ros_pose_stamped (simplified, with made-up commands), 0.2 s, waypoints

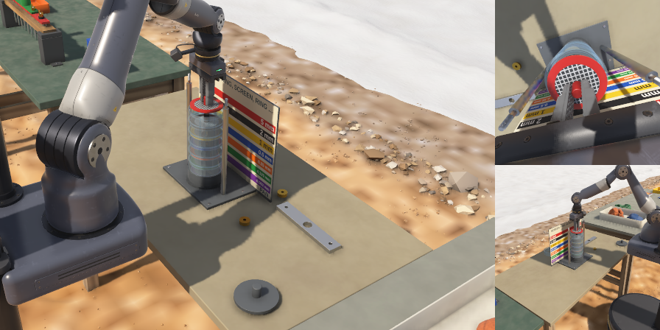R 524 257 269, 1 1 -100, -1 100 1, 15. Base. Camera -264 -970 975, 52 67 -53, 81 -58 5
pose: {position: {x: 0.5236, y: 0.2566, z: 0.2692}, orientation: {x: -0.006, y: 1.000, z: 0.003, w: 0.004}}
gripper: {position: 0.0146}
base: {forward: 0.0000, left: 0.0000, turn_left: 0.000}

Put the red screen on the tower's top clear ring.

pose: {position: {x: 0.5236, y: 0.2566, z: 0.2552}, orientation: {x: -0.004, y: 1.000, z: 0.001, w: 0.003}}
gripper: {position: 0.0071}
base: {forward: 0.0000, left: -0.0005, turn_left: 0.000}
